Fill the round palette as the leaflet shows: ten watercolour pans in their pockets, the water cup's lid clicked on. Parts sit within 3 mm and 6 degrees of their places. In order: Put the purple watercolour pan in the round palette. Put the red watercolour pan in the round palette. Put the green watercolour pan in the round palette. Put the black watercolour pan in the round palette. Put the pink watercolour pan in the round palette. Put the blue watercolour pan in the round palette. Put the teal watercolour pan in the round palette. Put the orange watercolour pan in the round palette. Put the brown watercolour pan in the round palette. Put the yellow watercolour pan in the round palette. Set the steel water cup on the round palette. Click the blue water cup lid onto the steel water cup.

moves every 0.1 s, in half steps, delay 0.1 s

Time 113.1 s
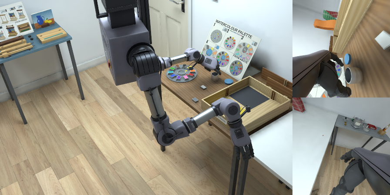C537 R587791528518594529525524406096t515488623i526605624m505606625r484606622l460602603e494763529 L585809714543579543422510561043t515493625i524414626m505457574r489460566l473463560e476758673

L499530498
L499520498t500497500i500503500
L500510500i500504500
Lt500498500
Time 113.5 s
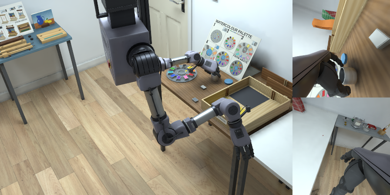C537 R587791528518594529525524406096t515488623i526605624m505606625r484606622l460602603e494763529 L585813714543580542422510561037t515490625i524418626m505457574r489460566l473463560e477758673

Lt500498500i500504500
Lt500497500i500505500
Lt500497500i500506500
Lt500497500i499506500
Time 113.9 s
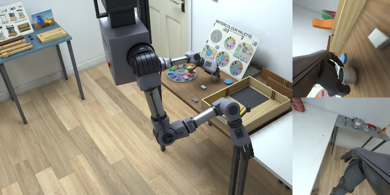C537 R587791528518594529525524406096t515488623i526605624m505606625r484606622l460602603e494763529 L585813714543580542422510561032t515487625i523424626m505457574r489460566l473463560e477758673

Lt500496500i499507500
Lt500496500i499507500
Lt500498500i500505499
L500496500t500492499i499508498m500500499r500500499l500500499
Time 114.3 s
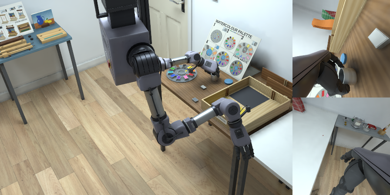C537 R587791528518594529525524406096t515488623i526605624m505606625r484606622l460602603e494763529 L585813714543580542422510561029t515486625i523428627m505457574r489460566l473463560e477758673

L498484501t501487498i499512496m500500497r500500497l500500497
L497470503t501485498i499513497
L484466508t502484498i499514497m500500497r500500497
L465468516i499514497m500500497r500500497l500500498
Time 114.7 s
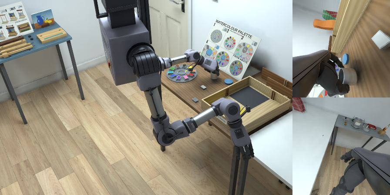C537 R587791528518594529525524406096t515488623i526605624m505606625r484606622l460602603e494763529 L583808714543580542422510561028t514485624i523429626m505456571r489460563l473463557e474759674

L439470527m500500497l500500498
L421472535t503486498i499515496m500500497r500500497l500500498
L410478539m500500497r500499497l500500498
L410486539
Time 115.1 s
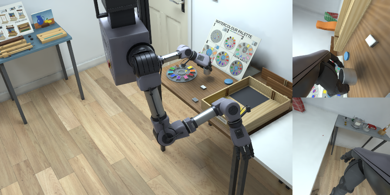C537 R587791528518594529525524406096t515488623i526605624m505606625r484606622l460602603e494763528 L568803721543580543421510561028t514485624i523429626m505456567r489460559l473463554e458760681

L412492538m500500497r500499498l500499498
L412494538
L410500539m500499498r500499498l500499498
L412504538
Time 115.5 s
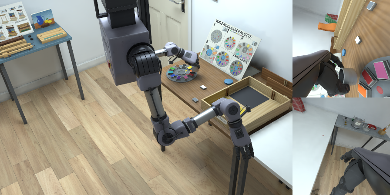C537 R587791528518594529525524406096t515488623i526605624m505606625r484606622l460602603e494763528 L550801728543580542421510561028t515485624i523429626m505456564r488458557l473462552e437754693

L415510537
L425514534m500499499r500499500l500499499
L445516525
L462516517
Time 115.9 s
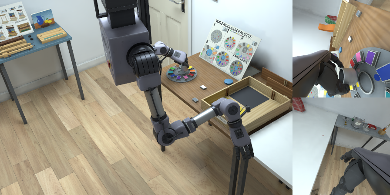C537 R587791528518594529525524406096t515488623i526605624m505606625r484606622l460602603e494763528 L534804735543580542422510561028t515486624i523429626m505455563r488457556l472461551e423744702

L478514510
L489510506
L498506501
L500502500
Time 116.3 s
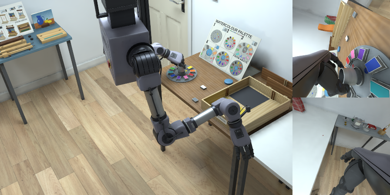C537 R587791528518594529525524406096t515488623i526605624m505606625r484606622l460602603e494763529 L531806736543580542422510561029t515486624i523429626m505455563r488457556l472461551e421742703

hold
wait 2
L500502500
L502506499
L504510499
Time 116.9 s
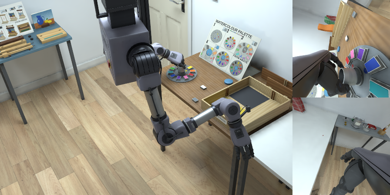C537 R587791528518594529525524406096t515488623i526605624m505606625r484606622l460602603e494763529 L531807736543580542422510561029t515486624i523429626m505455563r488457556l472461551e422743703

L503512497
L501512497
L500512500
L500512500
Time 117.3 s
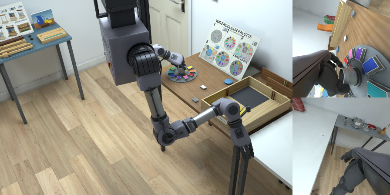C537 R587791528518594529525524406096t515488623i526605624m505606625r484606622l460602603e494763529 L532809736543580542422510561029t515486624i523429626m505455563r488457556l472461551e423745701

L502510499
L502508499
L500504500
L500502500501500502500
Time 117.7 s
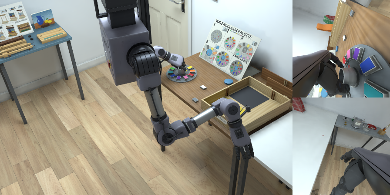C537 R587791528518594529525524406096t515488623i526605624m505606625r484606622l460602603e494763529 L532811736543580542422510561029t515486624i523429626m505455563r488457556l472461551e424746700

hold
hold
L498502501t501491499i499508498
Lt500498500i500501500
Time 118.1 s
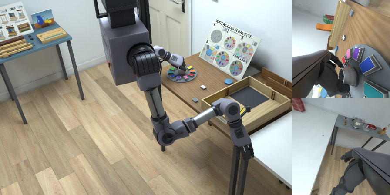C537 R587791528518594529525524406096t515488623i526605624m505606625r484606622l460602603e494763529 L532811736543580542421509561029t515486624i523429626m505455563r488457556l472461551e424746700

Lt500501500i500499500
hold
Lt500501500i500499500
Lt500501500
Lt500504500i500496500
L500496500t501507500i501489500m500501505r500502504l500501503
L500478500t501509500i501487500m500501506r500503506l500501504
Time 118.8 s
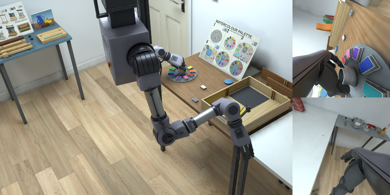C537 R587791528518594529525524406096t515488623i526605624m505606625r484606622l460602603e494763529 L532811736543580542421509561034t514489624i523425626m505455563r488457556l472461551e424746700

L504458499t500510500i501488500m500500506r500503507l500500506
L517454494t500506500i501493500m500500506r500501506l500501505
L537462483t500502500m500501505l500501504
L564470470t500499500m500501504l500501503
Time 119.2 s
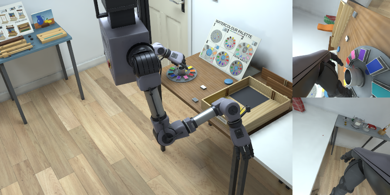C537 R587791529518594529525524406096t515488623i526605624m505606625r484606622l460602603e494763529 L534804735542580542421509561051t515499624i524411626m505456571r489460564l473462557e424745702

L583476459t500498500r500500501
L591486457m500500501
L593492456
L594498453501500497500
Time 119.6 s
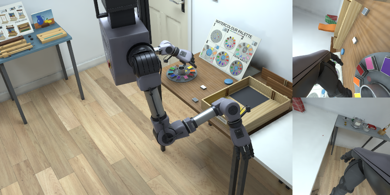C537 R587791528518594529525524406096t515488623i526605624m505606625r484606622l460602603e494763529 L551800727543580542421509561049t515498624i524411626m505456574r489460566l473462560e441756690

L592502454
L592508454
L593510456
L593514456
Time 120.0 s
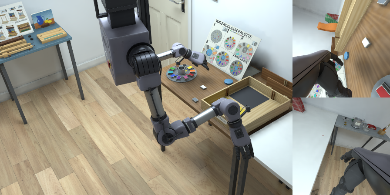C537 R587791528518594529525524406096t515488623i526605624m505606625r484606622l460602603e494763529 L570801718543579543422510561049t515497624i524411626m505456574r489460566l473462560e462760678

L591518457
L590524455
L589528457502500499500
L581534460
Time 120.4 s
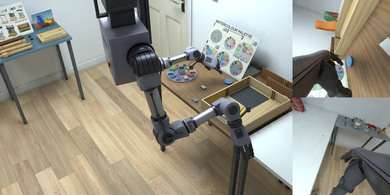C537 R587791528518594529525524406096t515488623i526605624m505606625r484606622l460602603e494763529 L589805709543579543422510561049t515497624i524411626m505456574r489460566l473462560e481757669

L576538464
L556538473
L538536481
L518526492
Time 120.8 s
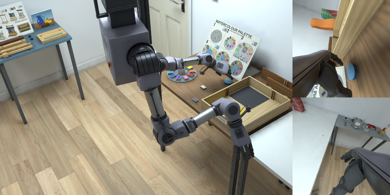C537 R587791528518594529525524406096t515488623i526605624m505606625r484606622l460602603e494763529 L604813702544579543422510562049t515497624i524411626m505456574r489460566l473462560e496750666

L508510497
L502502499
hold
L500500500
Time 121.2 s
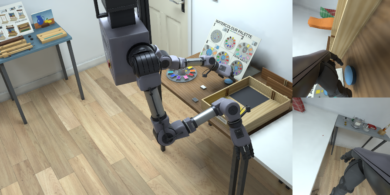C537 R587791528518594529525524406096t515488623i526605624m505606625r484606622l460602603e494763529 L605815702544579543422510561049t515497624i524411626m505456574r489460566l473462560e498749666

hold
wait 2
L500512500t500497500i500502500
L501522497t500496500i500503500
L501522497502500499500t500496500
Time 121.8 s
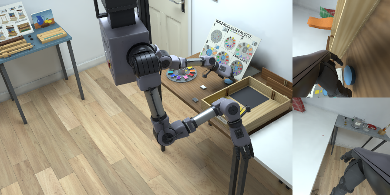C537 R587791528518594529525524406096t515488623i526605624m505606625r484606622l460602603e494763529 L605816702544579543422510561047t515496624i524412626m505456574r489460566l473462560e499748666

L502514499t500496500i500503500
Lt500496500i500503500
L498502501i500503500
Lt501497500i500503500
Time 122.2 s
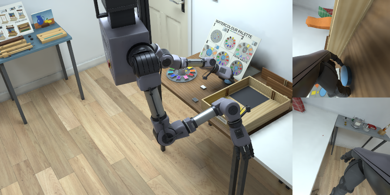C537 R587791528518594529525524406096t515488623i526605624m505606625r484606622l460602603e494763529 L606819702544578544422509562041t514492624i524416626m505456574r489460566l473462560e501747666

Lt501497500i500503500
Li500504500
Lt501497500i500504500
Lt501497500i500504500
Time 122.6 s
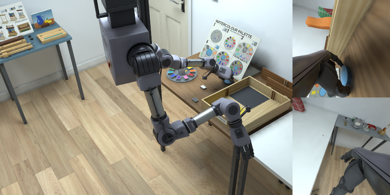C537 R587791528518594529525524406096t515488623i526605624m505606625r484606622l460602603e494763529 L605819702544578544422509562037t514490624i523420626m505456574r489460566l473462560e500747666

Lt501496500i500505500
Li500506499
L502496499t501497500i500504499
L500484500t501488499i499511498m500500498r500499498l500500498
L496472501t502479497i499519496m500500497r500500497
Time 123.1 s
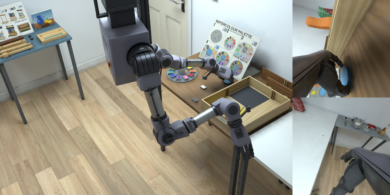C537 R587791528518594529525524406096t515488623i526605624m505606625r484606622l460602603e494763529 L606818701544579544422509562034t515489624i523423626m505456574r489460566l473462560e500748666

L482468508t502476497i498522495m500500497l500500497
L466468518t502475496i498524494m500500497r500500497
L439468531t503476496m500500497r500500497l500500498
L417466541t504476496m500500497l500500498
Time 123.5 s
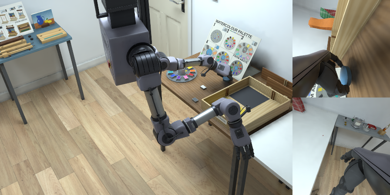C537 R587791528518594529525524406096t515488623i526605624m505606625r484606622l460602603e494763529 L601812704544579544422509562032t513487624i523424625m505456570r489460562l473462556e489754666

L407472544m500500497r500500497l500500498
L408476546
L409480548m500500497r500499497l500499498
L409482548
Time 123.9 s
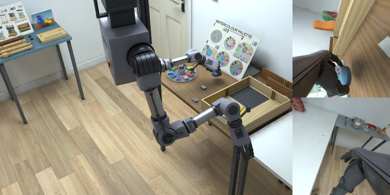C537 R587791528518594529525524406096t515488623i526605624m505606625r484606622l460602603e494763528 L582806712544578544422509561032t513487624i523424625m505456567r489460559l473462554e469760673

L406486547m500500497r500499498l500499498
L406488547
L406490547
L408492546t505476496m500499499r500498499l500499499
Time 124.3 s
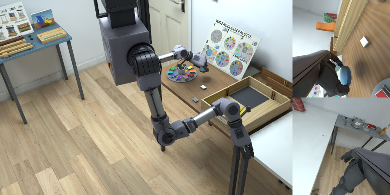C537 R587791528518594529525524406096t515488623i526605624m505606625r484606622l460602603e494763528 L565803720544578544422509561032t513487624i523424625m505456564r488459557l473461552e453760681

L408496546
L410500545
L415502542
L426506536
